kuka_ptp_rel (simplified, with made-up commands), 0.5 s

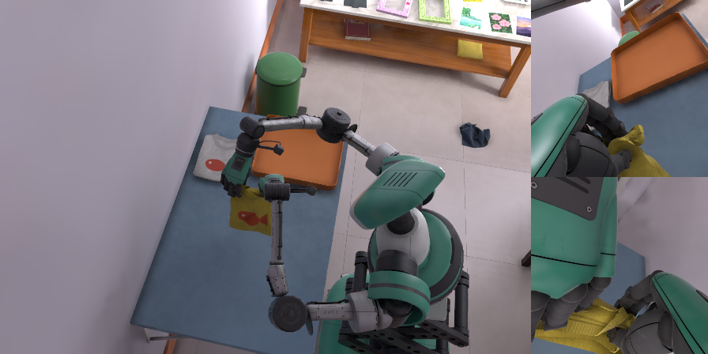R joints 108 36 -66 80 105 -82 -29, 598 -80 216, 0 -1 -100, 25 97 0, 4, tips 16 40 123, 21 60 126, 4 59 126, -13 53 122, -28 55 109. L joints 108 24 -67 100 94 -76 3, 479 -76 218, 0 0 -100, -27 96 0, 7, tips 15 -38 123, 22 -61 125, 4 -60 125, -13 -57 122, -27 -58 109. Torso joints 124. Base. Camera 360 899 1705, 9 -57 -81, -98 -21 4

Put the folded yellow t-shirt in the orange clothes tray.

R: PTP_REL {A1 0.06, A2 -0.30, A3 -0.10, A4 -0.29, A5 -0.09, A6 -0.01, A7 0.00}
R: GRIP(0.0)
L: PTP_REL {A1 -0.13, A2 0.22, A3 0.07, A4 0.02, A5 0.09, A6 0.03, A7 -0.20}
L: GRIP(0.0)
SET_base({forward -35.8, left -104.2, turn_left -0.15})
